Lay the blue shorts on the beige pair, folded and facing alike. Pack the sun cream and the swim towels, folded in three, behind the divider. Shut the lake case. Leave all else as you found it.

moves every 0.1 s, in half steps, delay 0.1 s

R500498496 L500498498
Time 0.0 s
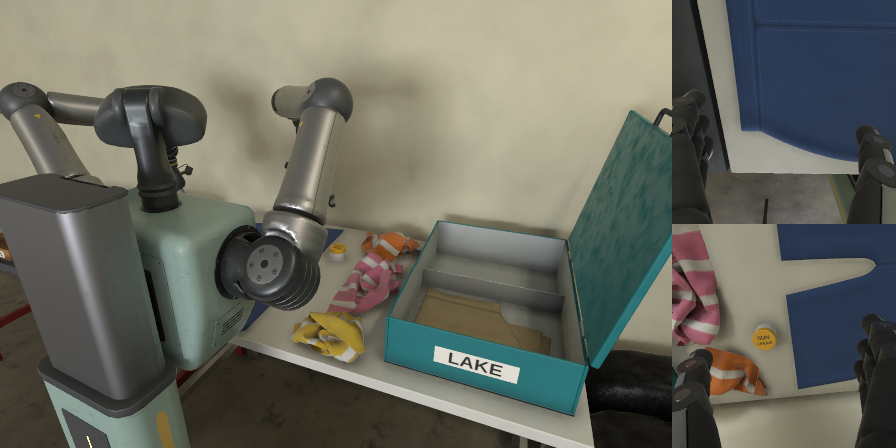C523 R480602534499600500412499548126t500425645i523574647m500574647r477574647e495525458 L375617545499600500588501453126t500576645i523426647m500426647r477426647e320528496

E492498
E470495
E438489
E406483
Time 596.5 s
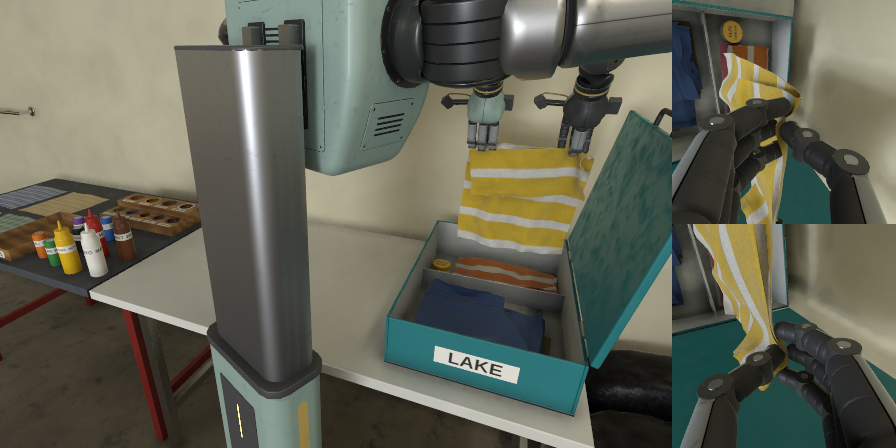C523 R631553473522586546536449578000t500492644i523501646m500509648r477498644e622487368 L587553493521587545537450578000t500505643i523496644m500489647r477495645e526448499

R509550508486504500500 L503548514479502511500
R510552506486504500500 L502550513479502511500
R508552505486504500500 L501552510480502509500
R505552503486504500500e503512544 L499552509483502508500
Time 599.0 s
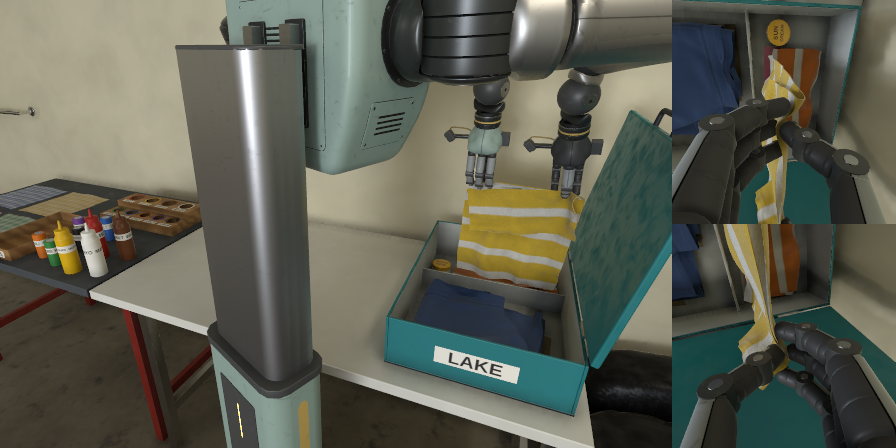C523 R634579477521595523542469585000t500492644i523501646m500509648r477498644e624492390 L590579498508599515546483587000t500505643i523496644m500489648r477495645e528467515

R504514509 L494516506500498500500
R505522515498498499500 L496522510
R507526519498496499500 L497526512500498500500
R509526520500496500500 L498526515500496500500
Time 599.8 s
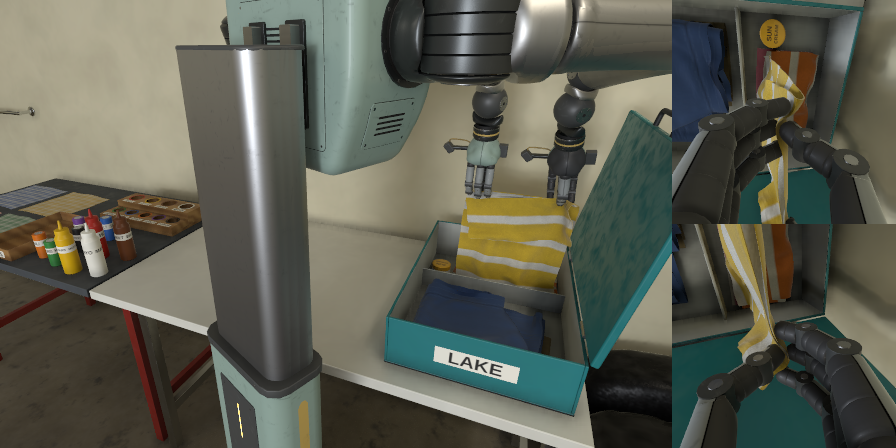C523 R638587485520595524539469587000t500492644i523501646m500509648r477498644e623496397 L592587503508598516543482588000t500505643i523496644m500489648r477495645e530472515

R513514529504500498500 L508512533504500498500e506526506
R512516526 L509514531504500498500e500532514
R510516525504500498500 L508518529e503534511
R510520522 L506520528504500498500
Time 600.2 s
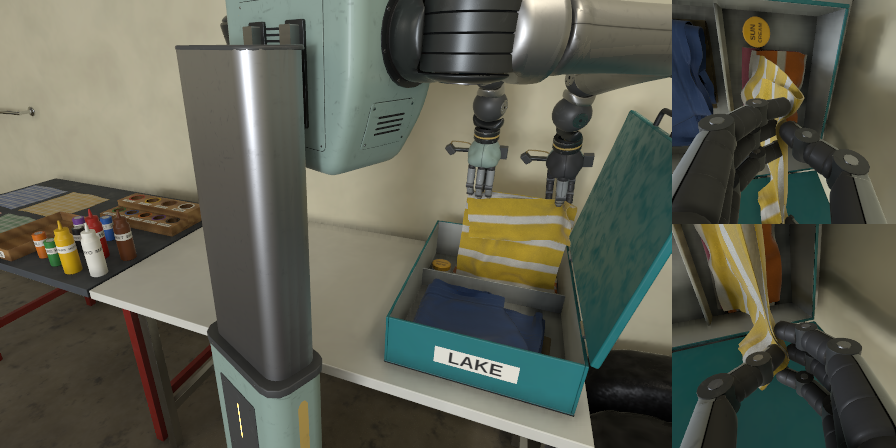C523 R641590491521594526539467586000t500492644i523501646m500509648r477498644e622499402 L595590509509598518543480588000t500505643i523496644m500489648r477495645e530476516

R509522520502500497500 L505522526
R507524519504500498500 L504524524504502498500e504534505
R507524519504502498500 L504526524505502496500e504544509
R508526517504502498500 L506526525507500497500
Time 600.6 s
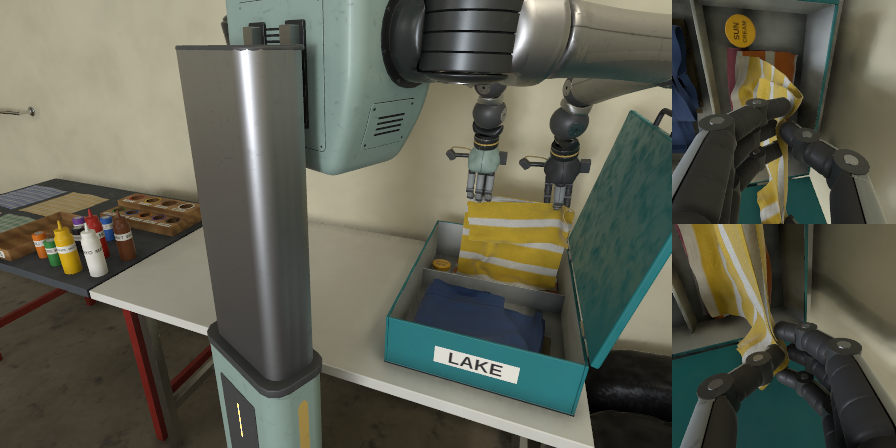C523 R643595496522593529539465585000t500492644i523501646m500509648r477498644e621502406 L597594514510597521543477587000t500505643i523496644m500489648r477495645e531481517

R507526519504500498500 L504526524
R507528516504500498500 L503528521504502498500e503538502
R505528515 L505528522505502496500e501546506
R505528515 L503530521505500496500e500540504
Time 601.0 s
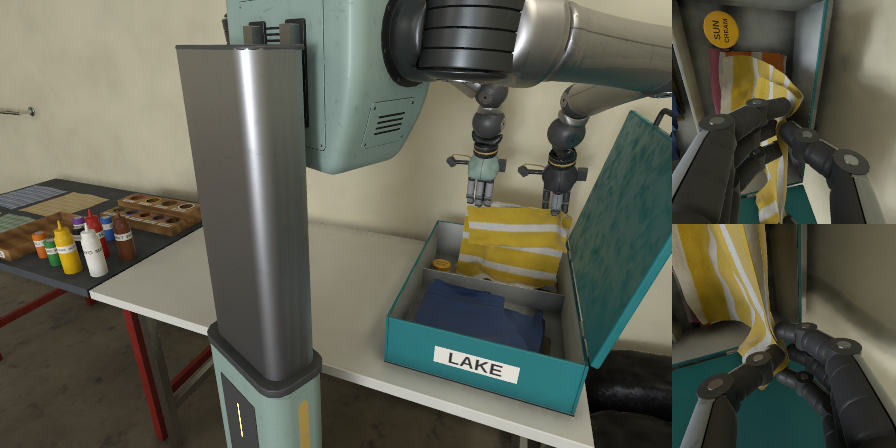C523 R645601500524592531538462584000t500492644i523501646m500509648r477498644e620505409 L600600519512596524543473586000t500505643i523496644m500489648r477495645e532488518

R505528515501500498500e489518521 L502530520504500498500e504540500
R504530512502500497500e490518524 L502530520504500498500e497548501
R504528512e488518523 L503528518505500496500e498548503
R503528511501502498500e488522523 L499530516507502497500e497546498
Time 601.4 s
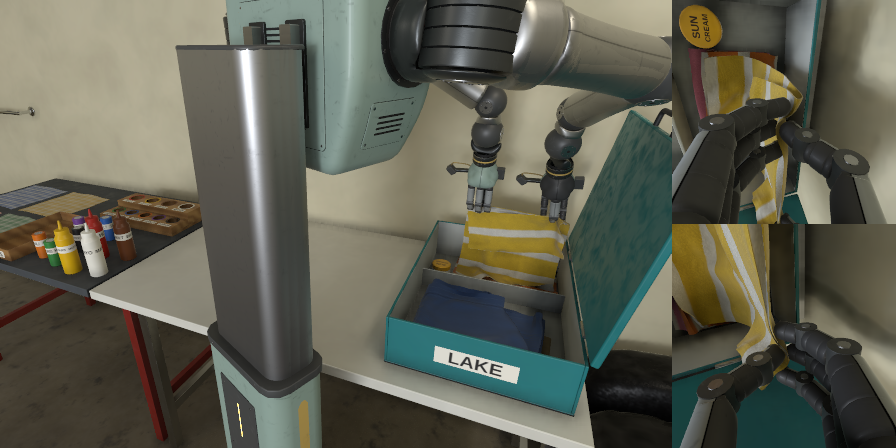C523 R647607504525592532538461584000t500492644i523501646m500509648r477498644e618509413 L602606523514595527543470585000t500505643i523496644m500489648r477495645e532496519

R504522509 L499526516e499536497
R500520507 L500524514504500498500e501532494
R501514506 L500518512e500530496
R501506503 L496510507
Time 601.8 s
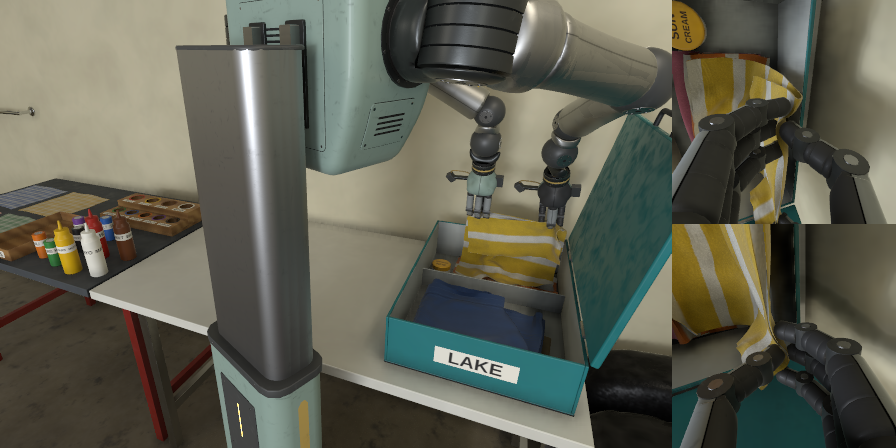C523 R648612506525591532539460583000t500492644i523501646m500509648r477498644e616513417 L603612526515594530543466584000t500505643i523496644m500489648r477495645e531503519

hold
R497498498
hold
hold
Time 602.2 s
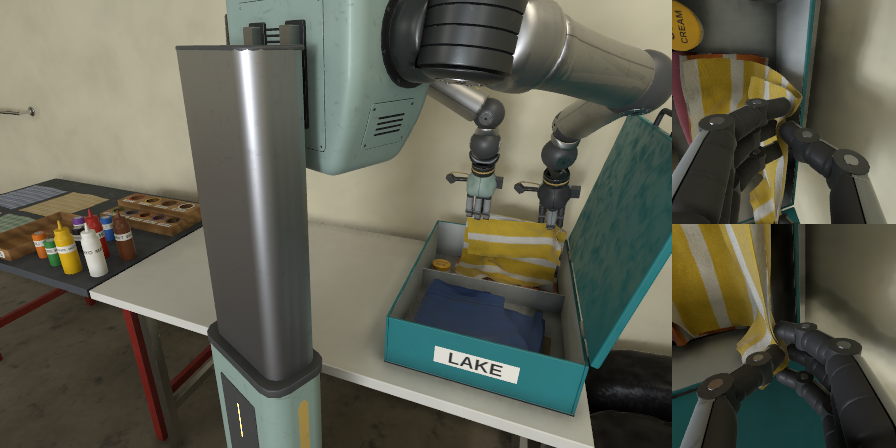C523 R648613507525591532538460583000t500492644i523501646m500509648r477498644e615513418 L603612527515594530543466584000t500505643i523496644m500489648r477495645e531504519

hold
hold
hold
R499504502502496501500 L495506504
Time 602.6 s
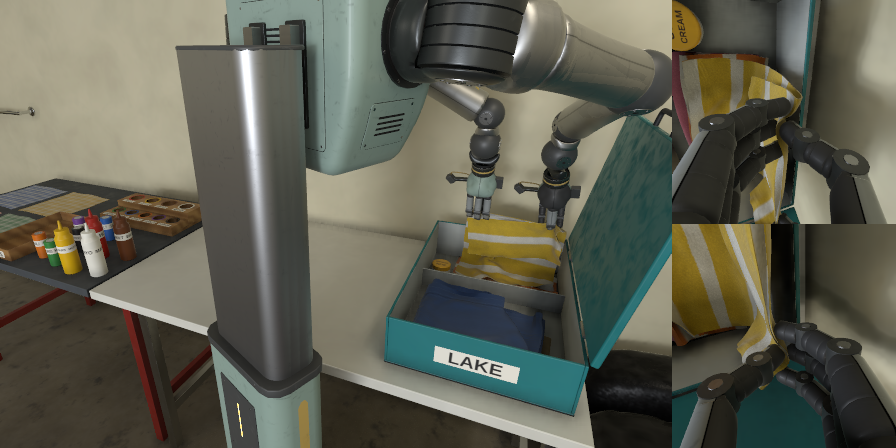C523 R648613507525591532538460583000t500492644i523501646m500509648r477498644e615513418 L603612527515594530543466584000t500505643i523496644m500489648r477495645e531504519

R500512504503490499500 L496514510503500499500
R501518506503486499500 L500520512
R500520507503484499500 L500522514503498499500e499532490
R502522508503484499500 L499524516e495536492
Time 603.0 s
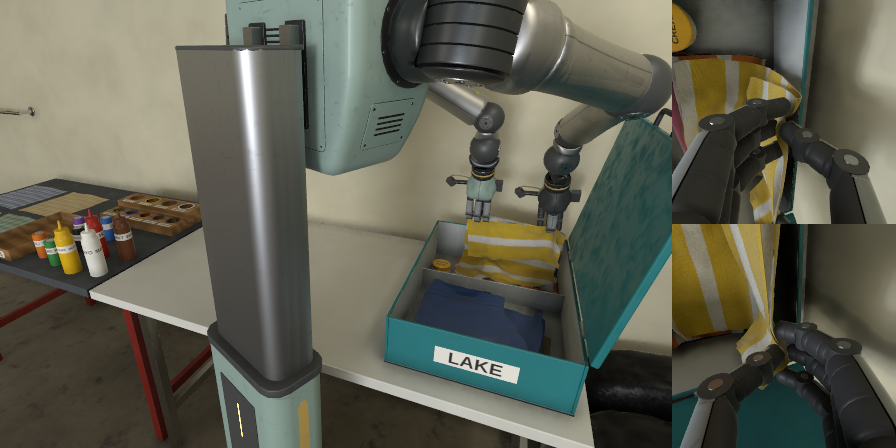C523 R648616508523591535532459585000t500492644i523501646m500509648r477498644e615515418 L604615528516594531543465583000t500505643i523496644m500489648r477495645e532506518

R502522508504484500500 L497526517501498498500e498534492
R500522504503482502500 L496526514504498498500
R497518501502484501500 L495522508
R491514488500492500500 L489518495497500501500
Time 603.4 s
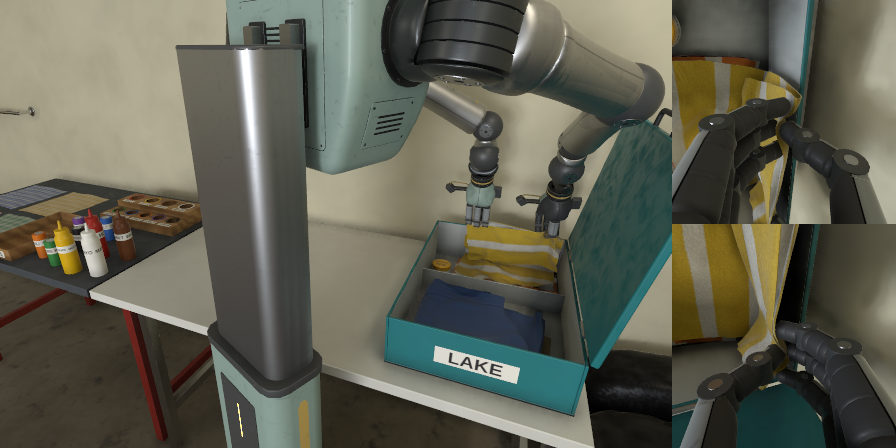C523 R649621510517590540521457588000t500492644i523502646m500509648r477498644e613518419 L605621531516593533541463583000t500505643i523496644m500489648r477495645e531512516

R486510473497498501500 L481514481494500501500
R482508468496500500500 L478510475496500502500
R483508466496502500500 L478510475495502504500
R484512469493504500500 L480516476493502503500
